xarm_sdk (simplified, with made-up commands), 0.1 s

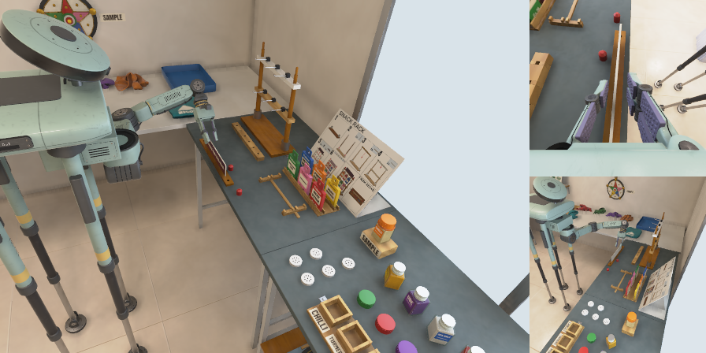R 630 271 899, 3 -73 -68, -100 -7 4, 30. Base. Camera 200 -1020 1772, 39 68 -62, 90 -43 9
arm.set_servo_cartesian([630.5, 270.5, 899.5, 176.7, -47.1, -83.4])
arm.set_gripper_position(214)
base.move(0.0, 0.0, 0.0)

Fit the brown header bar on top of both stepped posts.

arm.set_servo_cartesian([634.0, 263.3, 886.1, 179.0, -49.7, -88.3])
base.move(-0.1, 0.0, 0.0)
